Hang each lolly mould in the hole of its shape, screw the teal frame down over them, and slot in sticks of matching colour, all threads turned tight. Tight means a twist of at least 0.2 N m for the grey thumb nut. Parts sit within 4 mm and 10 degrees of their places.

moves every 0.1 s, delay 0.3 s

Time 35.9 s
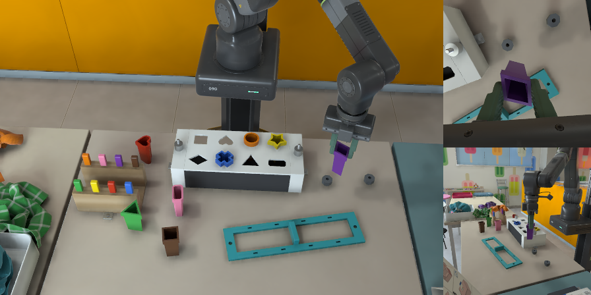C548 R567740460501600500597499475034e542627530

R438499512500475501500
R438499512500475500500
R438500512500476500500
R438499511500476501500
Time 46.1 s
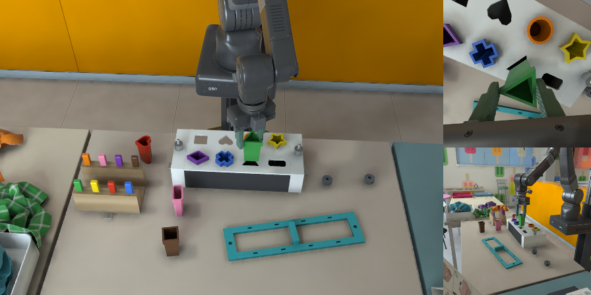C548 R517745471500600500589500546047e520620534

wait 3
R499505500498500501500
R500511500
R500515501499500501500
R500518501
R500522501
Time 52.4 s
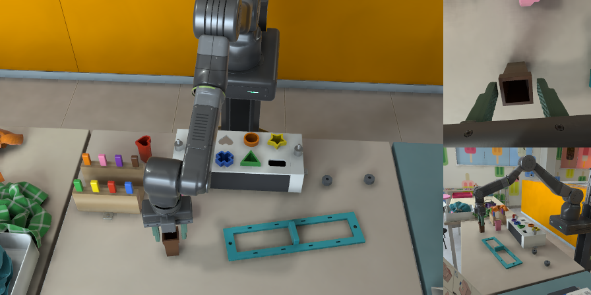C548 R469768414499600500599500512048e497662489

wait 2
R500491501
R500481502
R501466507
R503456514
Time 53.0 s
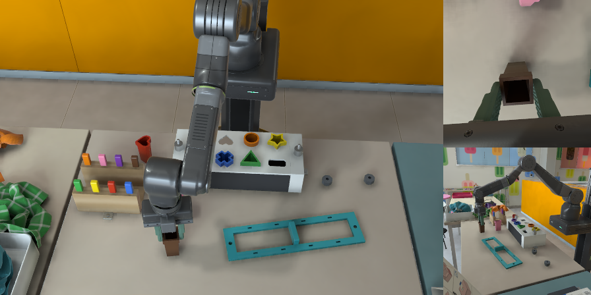C548 R469767414499600501599500512039e497662489

R506454527500502500500
R509461540500503499500
R511474550500503499500
R512486557500504500500
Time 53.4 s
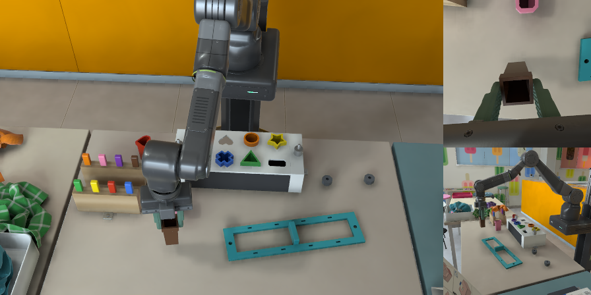C548 R469752418499600500599501512039e498649498

R513493559500504500500
R514496559501504500500
R513497560501504500500
R513497560501504500500
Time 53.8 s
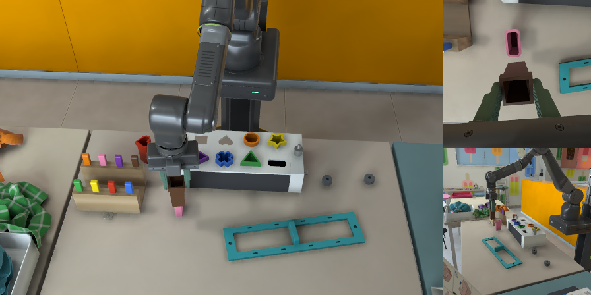C548 R474742444500600499600500506039e501631516

R513497560500504500500
R513498559500504500500
R512501556501504500500
R511504549501503500500
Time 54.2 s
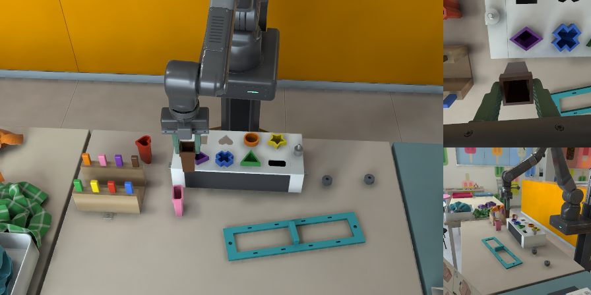C548 R479741466500600500600500500039e505620534

R507508533500502500500
R504509517
R502507507
hold
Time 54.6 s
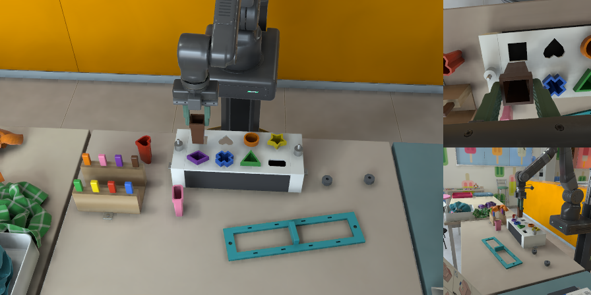C548 R484743490500600499600500495039e507614546

hold
R500499500
hold
hold
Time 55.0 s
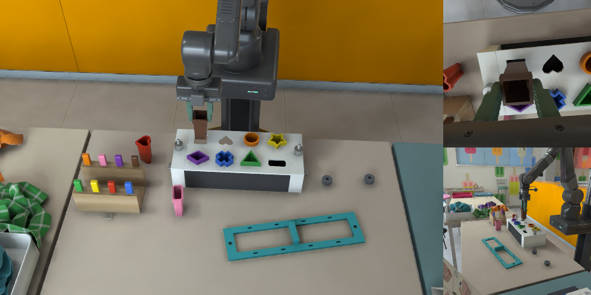C548 R484745492500600500600500495039e507614546

R499500500
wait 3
R500505501
R500511501
R500516501
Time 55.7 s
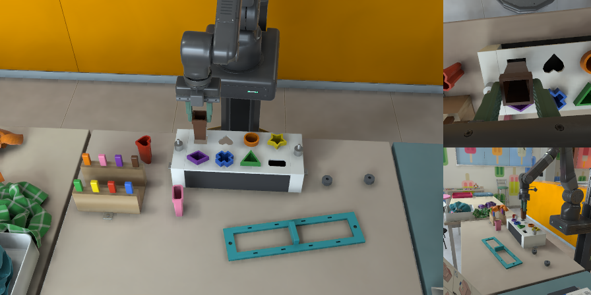C548 R484745492500600500600500495039e507615546

R500518501
R500523501
R500526500
R500523500
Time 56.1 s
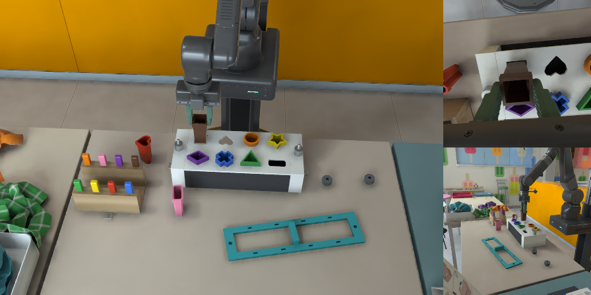C548 R484751492500600500600500495039e506617540

R500518501
R501513501
R501509501
R500505501
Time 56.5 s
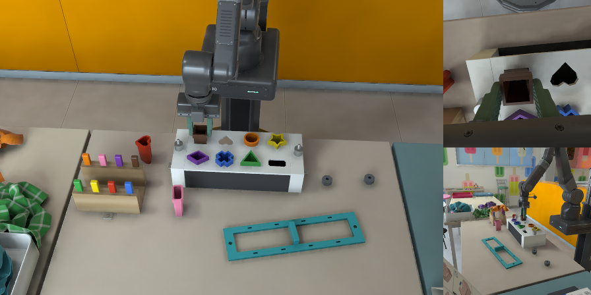C548 R484762492500600500600500495039e505621530

hold
hold
R500500501500500500505
hold
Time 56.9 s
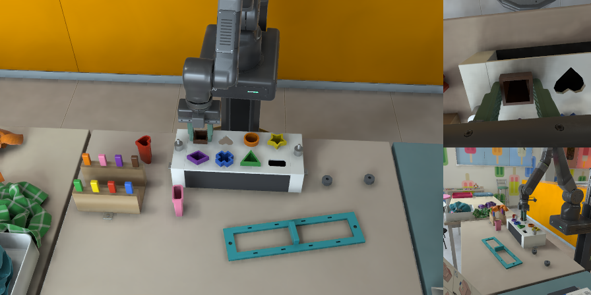C548 R484764492500600500600500495039e505623528

hold
hold
R500496501
R500488501
R497479501
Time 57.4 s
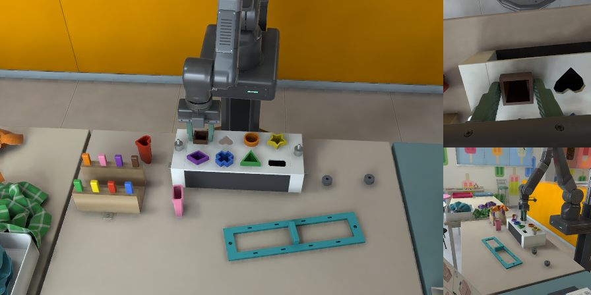C548 R484764492500600500600500495044e505623528

R493472501500499500500
R481476500500498500512
R465489499500498500500
R450498498500497500500
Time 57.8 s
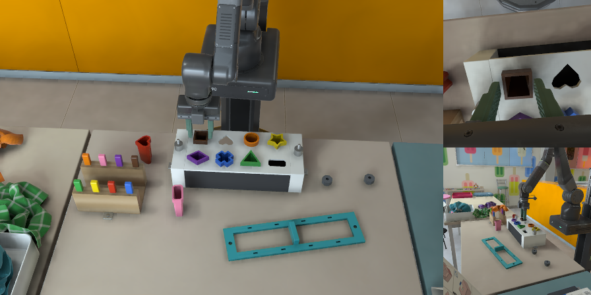C548 R483758492500600500600500495044e505619536

R442500498501496500500
R442503498500497500500
R445508498500497501500
R457512499500497501500
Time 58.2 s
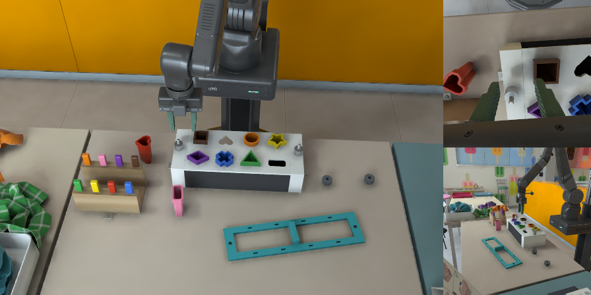C548 R462753490501600500600499500056e495620535

R477515500
R492512501
R499505500
hold
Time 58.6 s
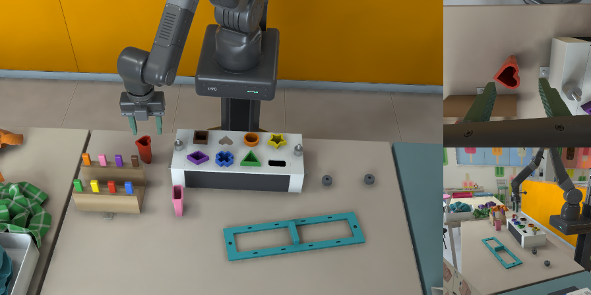C548 R444758489501600500600499503056e484626529

R501500501
hold
R500504501
R499511500500499500500
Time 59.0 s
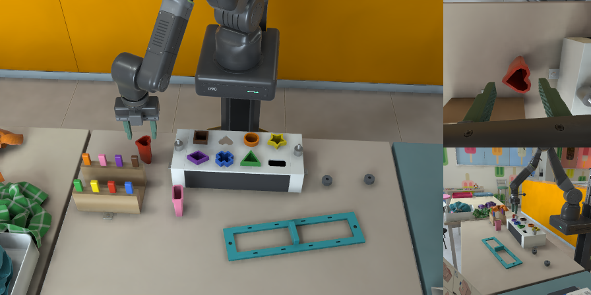C548 R444760489500600500600500503056e483627528

R499517500
R500517500
R501512501
hold
